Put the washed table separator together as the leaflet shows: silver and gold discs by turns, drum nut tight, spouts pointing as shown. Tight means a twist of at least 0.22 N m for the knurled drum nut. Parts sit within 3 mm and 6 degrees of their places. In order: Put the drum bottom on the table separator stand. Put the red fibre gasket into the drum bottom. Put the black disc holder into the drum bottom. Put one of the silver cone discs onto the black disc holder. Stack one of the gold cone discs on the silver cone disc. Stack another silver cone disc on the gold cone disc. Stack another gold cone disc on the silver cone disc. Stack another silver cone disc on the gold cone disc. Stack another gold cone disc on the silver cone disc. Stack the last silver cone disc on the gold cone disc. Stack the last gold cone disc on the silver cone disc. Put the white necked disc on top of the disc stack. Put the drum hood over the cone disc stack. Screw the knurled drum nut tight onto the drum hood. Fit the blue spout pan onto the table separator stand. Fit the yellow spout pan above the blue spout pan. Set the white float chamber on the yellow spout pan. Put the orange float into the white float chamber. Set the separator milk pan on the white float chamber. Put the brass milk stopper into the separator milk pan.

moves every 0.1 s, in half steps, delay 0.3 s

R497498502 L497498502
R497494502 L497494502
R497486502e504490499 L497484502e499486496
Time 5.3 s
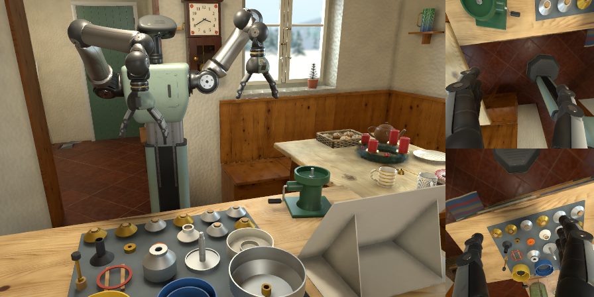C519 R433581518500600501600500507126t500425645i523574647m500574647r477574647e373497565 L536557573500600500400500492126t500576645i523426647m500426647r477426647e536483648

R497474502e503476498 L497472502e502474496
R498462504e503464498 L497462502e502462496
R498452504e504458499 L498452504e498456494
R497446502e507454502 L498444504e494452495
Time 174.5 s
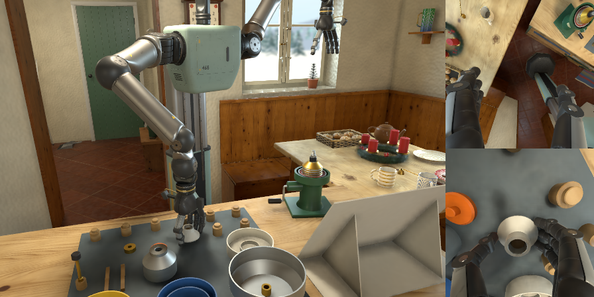C519 R472652474501600502543498590069t500453645i523532647m500540647r477532647e421527491 L614518624500600500423500437126t500576645i523426647m500426647r477426647e571444686

R550434525e525468490
R570438535
R582440540
R587442541
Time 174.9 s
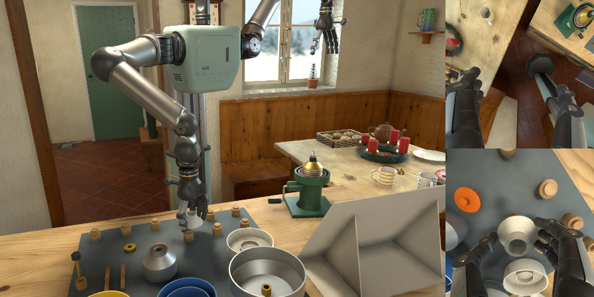C519 R477639476501600501543498590069t500453645i523532647m500540647r477532647e419521490 L614517624500600500423500436126t500576645i523426647m500426647r477426647e571444686

R586446542
R583448542
R583448542e578476496
R586450542
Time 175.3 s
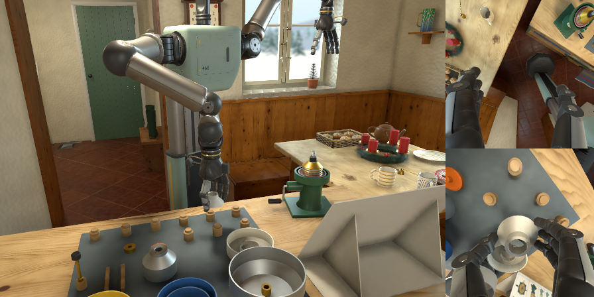C519 R492628483501600502543498590069t500453645i523532647m500540647r477532647e429516488 L614518624500600500423500437126t500576645i523426647m500426647r477426647e571444686

R587450541
R585450541
R585450541e582468515
R587450544e588456523
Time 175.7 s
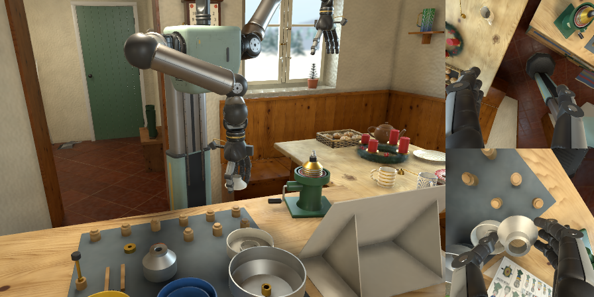C519 R514616493501600502543498590069t500453645i523532647m500540647r477532647e445512488 L614518624500600500423500437126t500576645i523426647m500426647r477426647e571444686

R586452542e588464528
R586454542e584468534
R589454543e589462543
R586458542e584468546
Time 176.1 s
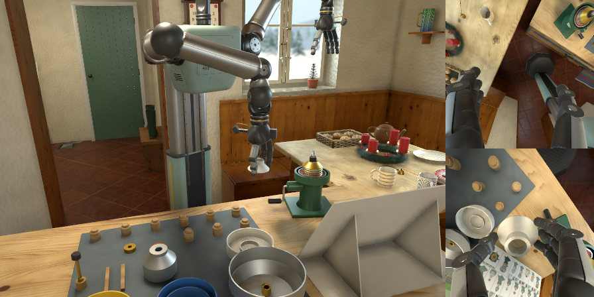C519 R533605502501600502543498590069t500453645i523532647m500540647r477532647e463505491 L614518624500600500423500437126t500576645i523426647m500426647r477426647e571444686

R589460543500502497500e582480550
R587464544e582486558
R590470544e584480569
R590480544e586490578
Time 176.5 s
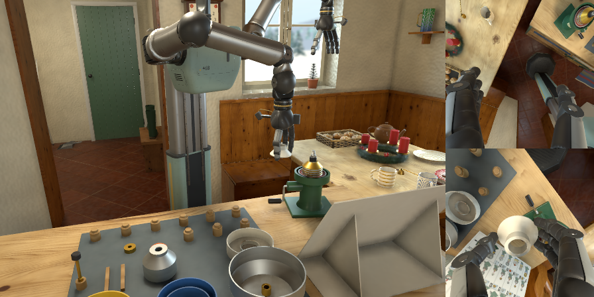C519 R553596511501600502543498590069t500453645i523532647m500540647r477532647e481498500 L614518624500600500423500437126t500576645i523426647m500426647r477426647e571444686

R586502542e582512580
R575526538e574534576
R548544523
R523556513
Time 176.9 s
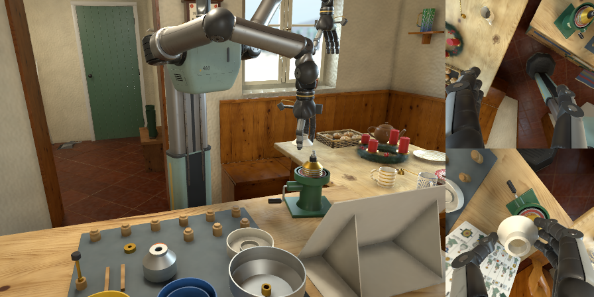C519 R573591521501600502543498590069t500453645i523532647m500540647r477532647e499494514 L614518624500600500423500437126t500576645i523426647m500426647r477426647e571444686

R504554502
R496542498
R494526499
R497514502
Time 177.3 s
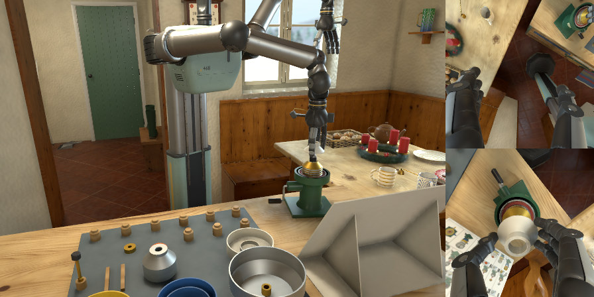C519 R583600526501600502543498590069t500453645i523532647m500540647r477532647e511502526 L615518624500600500423500437126t500576645i523426647m500426647r477426647e571444686

hold
hold
hold
hold
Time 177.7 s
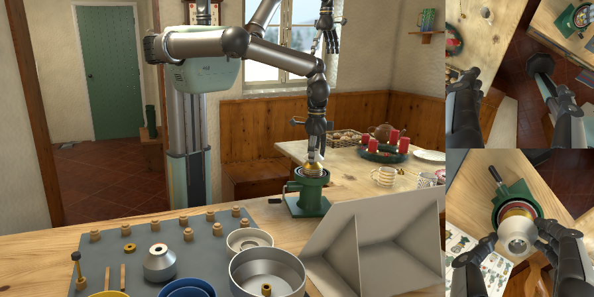C519 R583607525502600502543498590069t500453645i523532647m500540647r477532647e512507527 L614518624500600500423500437126t500576645i523426647m500426647r477426647e571444686

hold
hold
R493498501
hold
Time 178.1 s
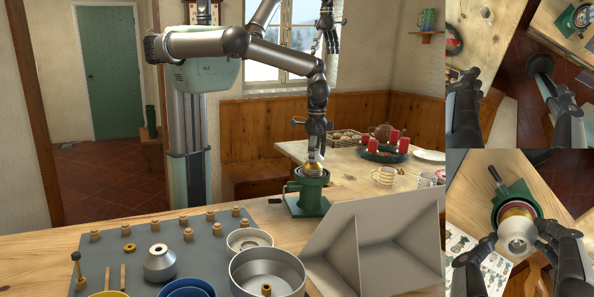C519 R583607525502600502543498590069t500453645i523532647m500540647r477532647e512507527 L614518624500600500423500436126t500576645i523426647m500426647r477426647e571444686

hold
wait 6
R494508499
R494520499
R494524499
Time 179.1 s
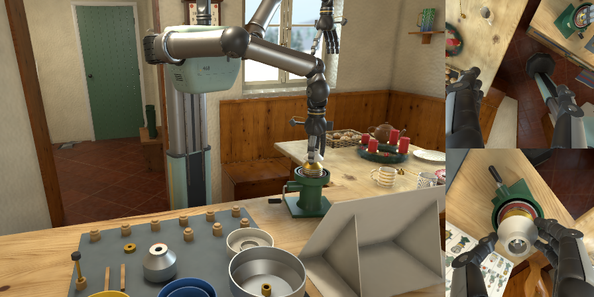C519 R583607525502600502543498590069t500453645i523532647m500540647r477532647e511507526 L614518624500600500423500437126t500576645i523426647m500426647r477426647e571444686

R496522501
R496516501
R496508501
R496502501
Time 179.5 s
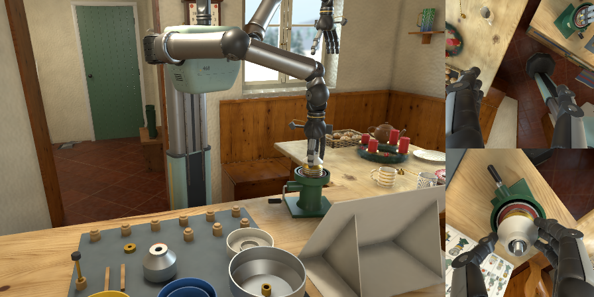C519 R583611525501600502543498590069t500453645i523532647m500540647r477532647e512509527 L614518624500600500423500437126t500576645i523426647m500426647r477426647e571444686

hold
hold
Rt500502500i500498500r500498500
Rt500499500i500499500m500499500r500499500
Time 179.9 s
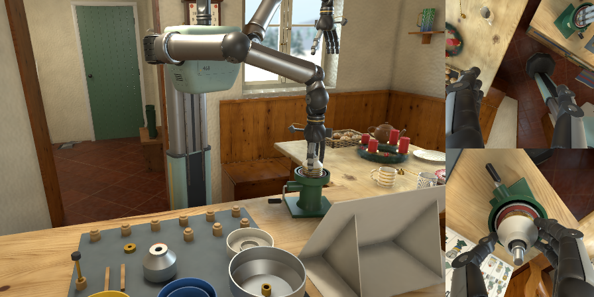C519 R583613525502600502543498590069t500453645i523532647m500540647r477532647e512511527 L614518624500600500423500437126t500576645i523426647m500426647r477426647e571444686

R496496501i500501500m500501500r500501500
R496492501i500501500r500501500
R496476501t500499500i500502500m500502500r500502500
R494454499i500502500m500502500r500502500
R490426497t500495500i500505500m500506500r500506500
R482406493t500492500i500512500m500509500r500512500
R466408479t500489500i500518500m500511500r500518500
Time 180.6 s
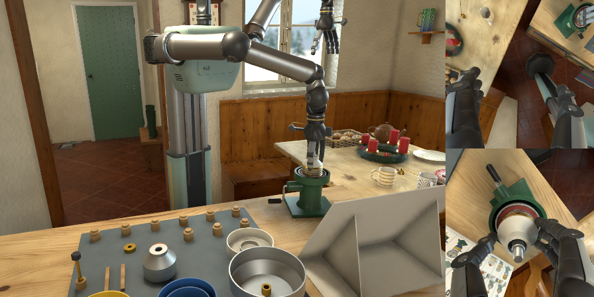C519 R583611525502600502543498590072t500452645i523534647m500541647r477533647e512510526 L614518624500600500423500437126t500576645i523426647m500426647r477426647e571444686

R446426466t500488500i500518500m500511500r500518500
R426462451t500489500i500516500m500511500r500516500
R413498441501502502500t500492500m500508500
R407518438i500506499
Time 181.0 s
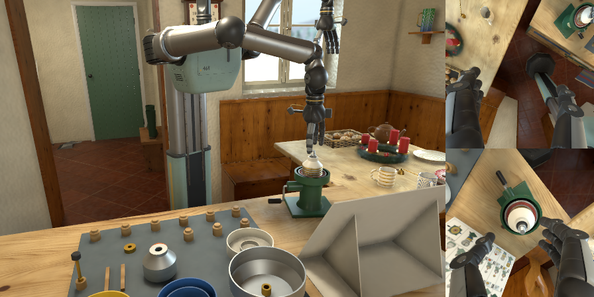C519 R581596524502600501543498590083t500447645i523541647m500547647r477541647e506498521 L614518624500600500423500437126t500576645i523426647m500426647r477426647e571444686

R405524437500502500500t500499499
R408524440500502500500t500501500
R409524441498502501500t500502500e427504458
R408526440498502501500t500502500e429504464
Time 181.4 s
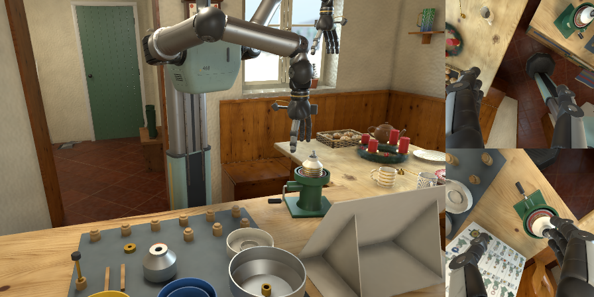C519 R562591511502600502544498590108t500435645i523560647m500560647r477560647e490494506 L614518624500600500423500437126t500576645i523426647m500426647r477426647e571444686

R409528439e426510466
R409530439500502500500e431512473
R409530439500504500500
R411526440
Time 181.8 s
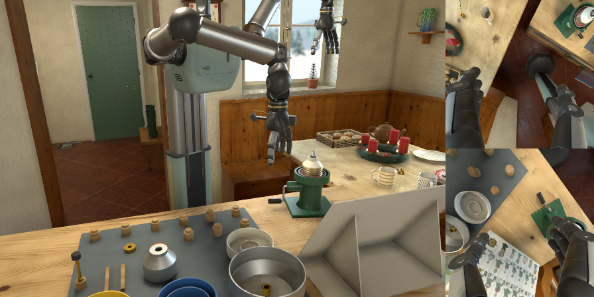C519 R543597497502600501546498589106t500436645i523561646m500560647r477560647e473495496 L614518624500600500423500437126t500576645i523426647m500426647r477426647e571444686

R408528440500502503500
R409528441500502503500
R409530439
R409530439499504498500e438510495
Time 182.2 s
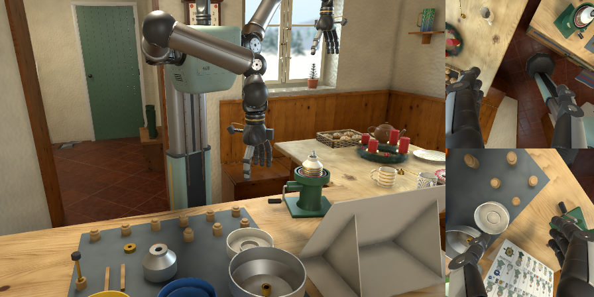C519 R523603484502600501547498588105t500437645i523561646m500560647r477560647e455498490 L614518624500600500423500437126t500576645i523426647m500426647r477426647e571445686

R411532440e445514497
R412530442500502500500e440530498
R409530441498502501500
R412532442498502501500
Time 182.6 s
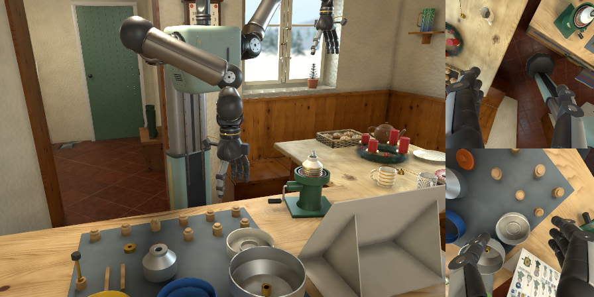C519 R507609472501600501548499588105t500437645i523561646m500560647r477560647e441501488 L614518624500600500423500437126t500576645i523426647m500426647r477426647e571445686

R412532442e460534503
R413532443500502500500
R412534442500504500500
R416534444
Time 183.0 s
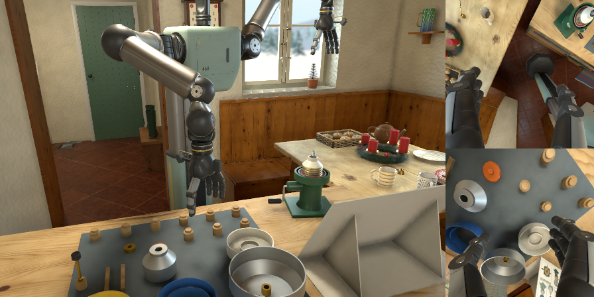C519 R485617457501600501550499587105t500437645i523561646m500560647r477560647e428507488 L614517624500600500423500437126t500576645i523426647m500426647r477426647e571445686

R422536449498502501500
R442530461e498532501
R460522475e502528499
R476514488e504514499
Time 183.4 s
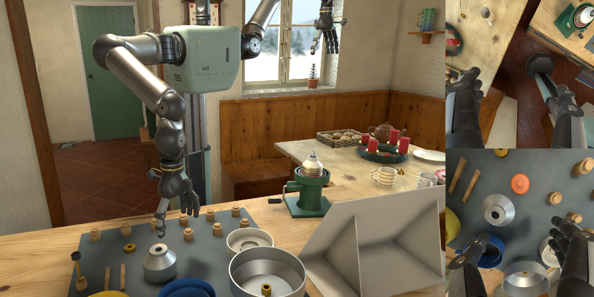C519 R466625444501600501551499586105t500437645i523561646m500560647r477560647e422513489 L614517624500600500423500437126t500576645i523426647m500426647r477426647e571445686

R492506496
R498502501
hold
hold
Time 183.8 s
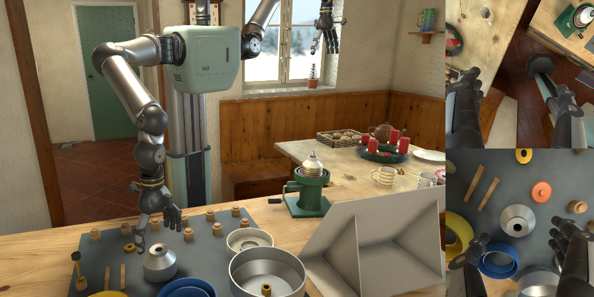C519 R456631437500600501552499585105t500437645i523561646m500560647r477560647e421518489 L614517624500600500423500437126t500576645i523426647m500426647r477426647e571444686

hold
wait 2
R502498503
hold
hold
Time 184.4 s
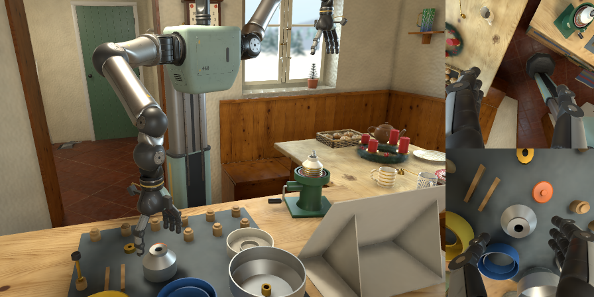C519 R456631437500600500552500585105t500437645i523561646m500560647r477560647e421518489 L614517624500600500423500437126t500576645i523426647m500426647r477426647e571444686

hold
R500516503
R501538502497502500500
R500552500
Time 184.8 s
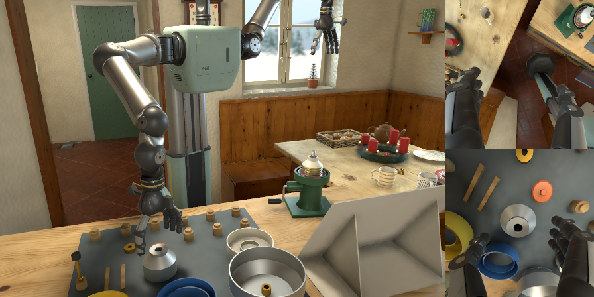C519 R457631437500600500552500585105t500437645i523561646m500560647r477560647e421518489 L614517624500600500423500437126t500576645i523426647m500426647r477426647e571444686

R500556500
R500552503500500500500
R501544504
R500526503
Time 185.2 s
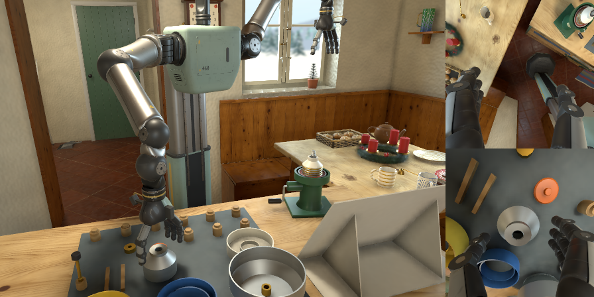C519 R457640437500600500553500585105t500437645i523561646m500560647r477560647e424522489 L614517624500600500423500437126t500576645i523426647m500426647r477426647e571444686

R500512503
hold
hold
R498498501
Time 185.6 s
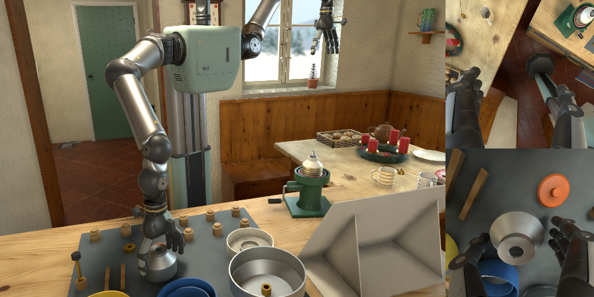C519 R457648437500600500553500585105t500437645i523561646m500560647r477560647e428529490 L614517624500600500423500437126t500576645i523426647m500426647r477426647e571444686

hold
Rt500502500i500498501m500499500
Rt500505500i500494501m500496500r500496500
Ri500495500
Rt500504500m500496500
Ri500496500m500496500r500496500
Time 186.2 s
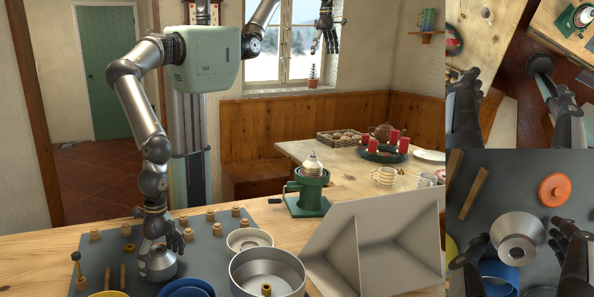C519 R457649436500600500553500585104t500438645i523560647m500560647r477560647e429529490 L614517624500600500423500437126t500576645i523426647m500426647r477426647e571444686

Rt500502500i500496500m500496500
Rt500503500i500495500m500496500r500496500
Rt500499500i500496500m500496500r500496500
Rt500498500i500495500m500496500r500496500
Ri500495500m500496500r500496500
Ri500495500m500496500r500496500
Ri500495500m500496500r500496500
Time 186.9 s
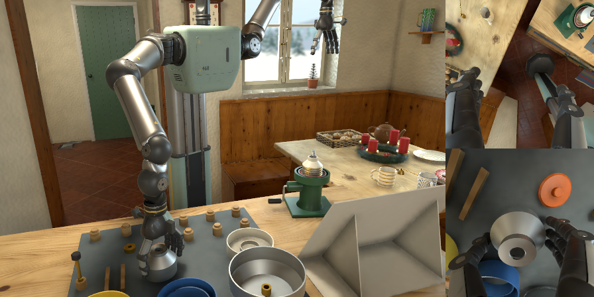C519 R457649436500600500553500585091t500442645i523550647m500551647r477551647e429529490 L614517624500600500423500437126t500576645i523426647m500426647r477426647e571444686

Ri500495500m500501500r500496500
Ri500495500r500496500
Ri500495500r500496500
Ri500501500r500496500
Ri500501500r500495500
Rr500495500
Rr500500499
Rt500515500i500496500m500496500r500497499
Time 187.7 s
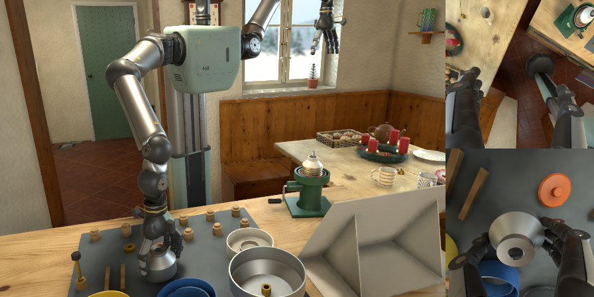C519 R457649437500600500553500585092t500440645i523544647m500550647r477543647e429529490 L614517624500600500423500437126t500576645i523426647m500426647r477426647e571444686

Rt500524499i500491499m500491500r500492499
Rt500530498i500487499m500488500r500487499
Rt500526499i500486499m500488500r500485499
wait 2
R501478504
R505454506
R521430517
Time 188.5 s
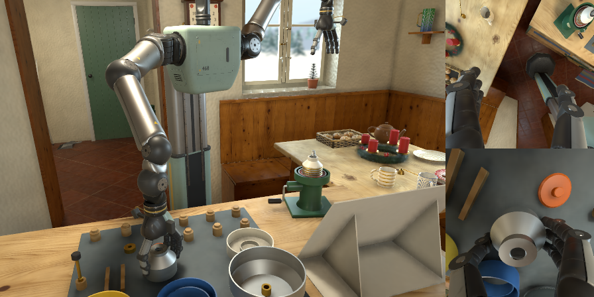C519 R457649436500600500553500585086t500446645i523544647m500549647r477543646e429529490 L614517624500600500423500437126t500576645i523426647m500426647r477426647e571444686

R540420532
R556422543e492450499
R569428550500498500500
R576436555500496500500
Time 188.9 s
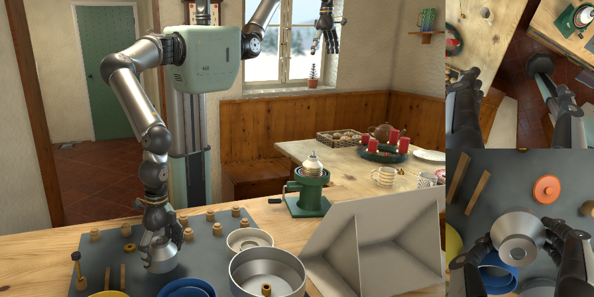C519 R459641438500600499553500585085t500446645i523544647m500549647r477542647e424524489 L614517623500600500423500437126t500576645i523426647m500426647r477426647e571444686

R576444555501494502500
R580448557503494500500
R581452559502494499500
R581454559500492500500
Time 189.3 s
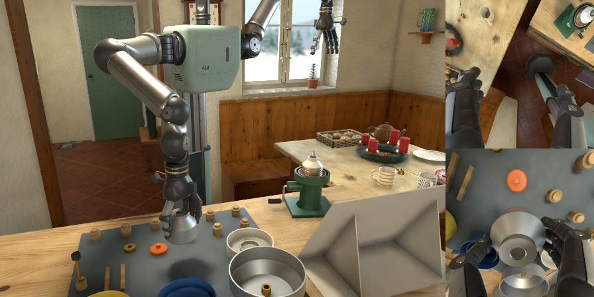C519 R473626448500600499552501586085t500446645i523544647m500549647r477542647e423515489 L614517624500600500423500437126t500576645i523426647m500426647r477426647e571444686

R579456560500492500500e553478497
R583456562500492500500
R583456562500492500500
R582458560500492500500
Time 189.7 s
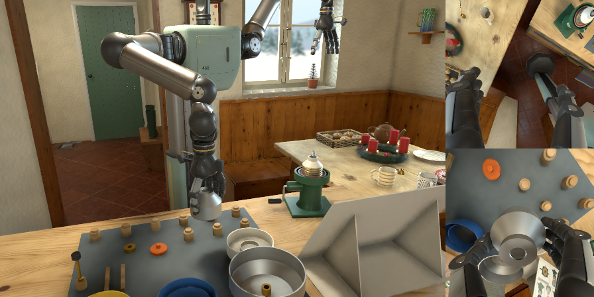C519 R491615460500600499547500588085t500446645i523544647m500549647r477542647e430511488 L614517624500600500423500437126t500576645i523426647m500426647r477426647e571444686

R582460560502492499500e569472505
R582460560502492499500e579464510
R582460560500492500500e579468514
R581462562500492500500e582468520
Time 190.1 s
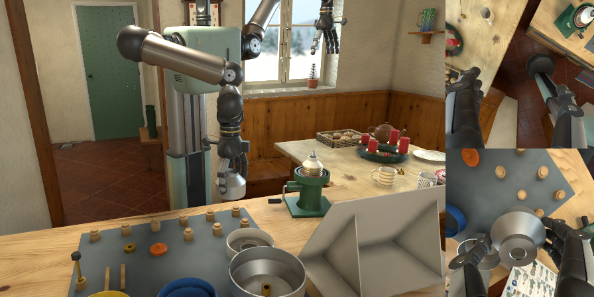C519 R509607473500600499542501591085t500446645i523544647m500549647r477542647e442506488 L614517624500600500423500437126t500576645i523426647m500426647r477426647e571445686

R582462560502492499500e584464526
R582462560502492499500e584470531
R582464560500492500500
R583466562500492500500
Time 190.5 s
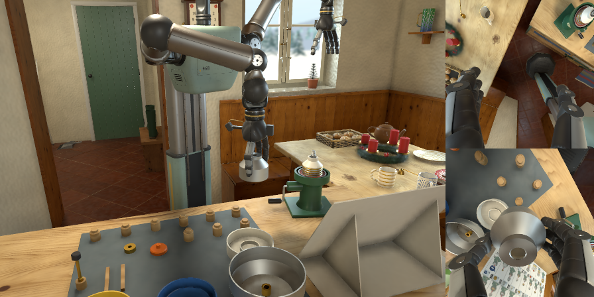C519 R527599486500600500536500593085t500446645i523544647m500549647r477542647e458499491 L614518624500600500423500437126t500576645i523426647m500426647r477426647e571445686

R582468563502492499500e584474549
R585470564500492497500e584470556
R581470559499492498500
R583476562500492500500
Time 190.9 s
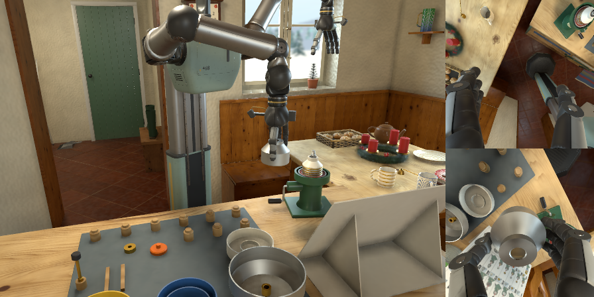C519 R546591499500600500531500595085t500446645i523544647m500549647r477542647e476494498 L614518624500600500423500437126t500576645i523426647m500426647r477426647e571444686

R583484562500494500500
R579502560499494498500
R574520556500494497500
R552540541
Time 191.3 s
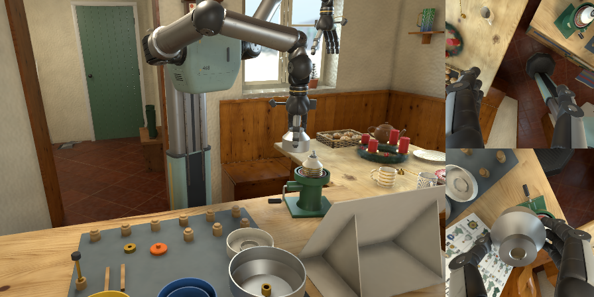C519 R563586511500600500525500597085t500446645i523544647m500549647r477542647e494490511 L614518624500600500423500436126t500576645i523426647m500426647r477426647e571444686

R527554522499498498500
R508560507
R498558501
R494550499
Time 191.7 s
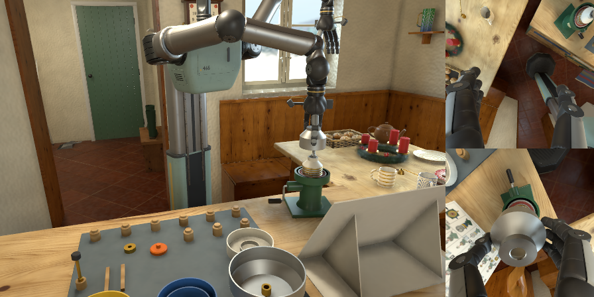C519 R582590525501600501521499598085t500446645i523544647m500549647r477542647e509496525 L615518624500600500423500437126t500576645i523426647m500426647r477426647e571444686

R496542501
R497526502500500500500
R497512502
R497502500
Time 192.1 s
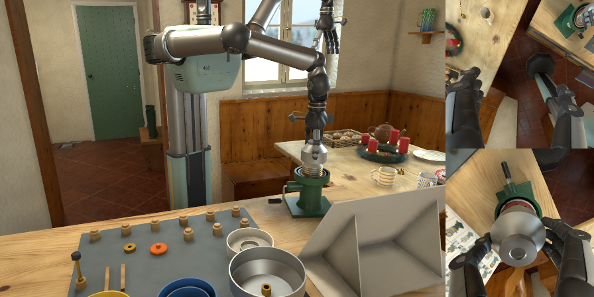C519 R583603525501600500520500598085t500446645i523544647m500549647r477542647e512505527 L614518624500600500423500437126t500576645i523426647m500426647r477426647e571444686

R494498499
hold
hold
hold
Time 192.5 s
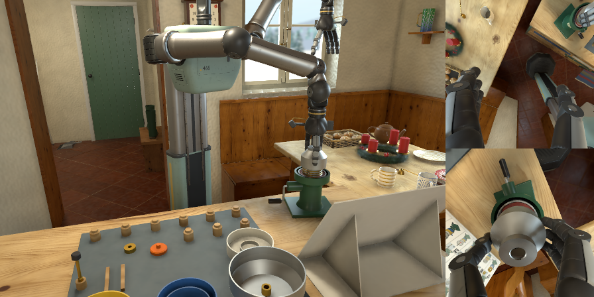C519 R584608526501600500520500598085t500446645i523544647m500549647r477542647e513508528 L614518624500600500423500436126t500576645i523426647m500426647r477426647e571444686

hold
hold
R493496501
hold
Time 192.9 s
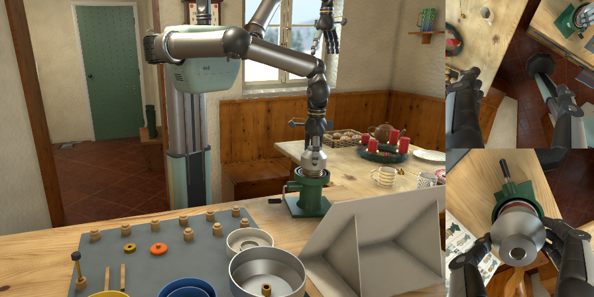C519 R583608525501600500520500598085t500446645i523544647m500549647r477542647e512508528 L614518624500600500423500437126t500576645i523426647m500426647r477426647e571444686

hold
hold
hold
hold
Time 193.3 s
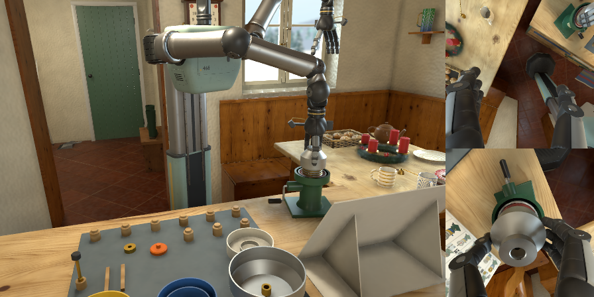C519 R583608525501600500520500598085t500446645i523544647m500549647r477542647e512507527 L614518624500600500423500436126t500576645i523426647m500426647r477426647e571444686

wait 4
R494510499
R494524499
R496528501
R497524500
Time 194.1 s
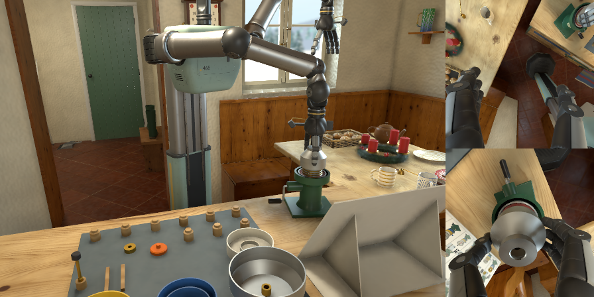C519 R583608525501600500520500598085t500446645i523544647m500549647r477542647e512507527 L614518624500600500423500437126t500576645i523426647m500426647r477426647e571444686

R496516501
R496508501
hold
hold
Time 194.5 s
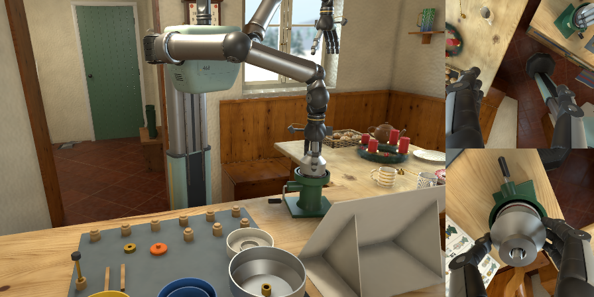C519 R583613525501600500520500598085t500446645i523544647m500549647r477542647e513511528 L614518624500600500423500437126t500576645i523426647m500426647r477426647e571444686

hold
Rt500519500i500489499m500491500r500489499
Rt500506500i500496500m500497500r500496500
R496498501t500499500i500501500m500501500r500501500
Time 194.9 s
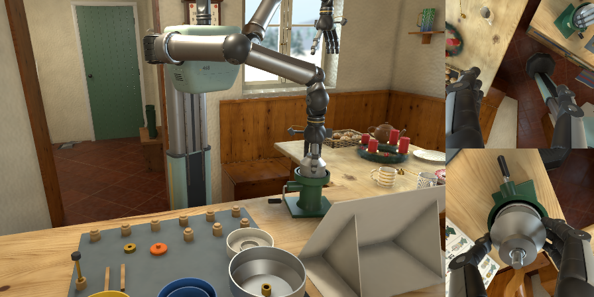C519 R583614525501600500520499598085t500446645i523544647m500549647r477542647e513512528 L614518624500600500423500437126t500576645i523426647m500426647r477426647e571444686

R496496501
R496480501i500501500m500501500r500501500
R496458501t500500501i500501500m500501500r500501500
R496436501t500498500i500503500m500503500r500503500
R494428502t500495500i500509500m500507500r500508500
R494436499t500494500i500512500m500510500r500513500
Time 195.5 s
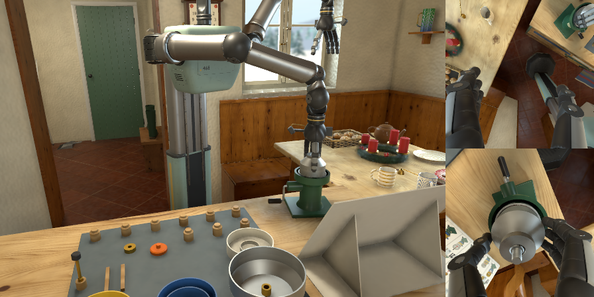C519 R583612525501600500520500598090t500443645i523546647m500550647r477544647e513511528 L614518624500600500423500437126t500576645i523426647m500426647r477426647e571444686

R496454501t500493500i500512500m500510500r500514500
R496472501t500496500m500506500
R496486501t500499500m500502500
Rm500499500
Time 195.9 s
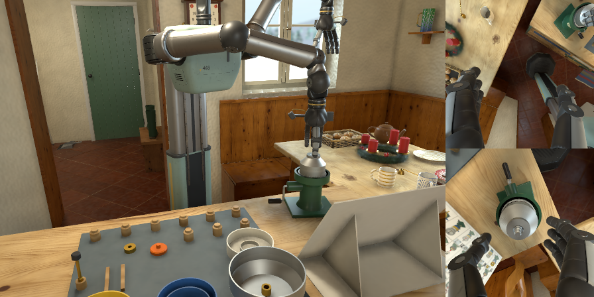C519 R583598525501600500520500598102t500439645i523555647m500558647r477554647e511503526 L614518624500600500423500437126t500576645i523426647m500426647r477426647e571444686

R496496501
hold
hold
hold
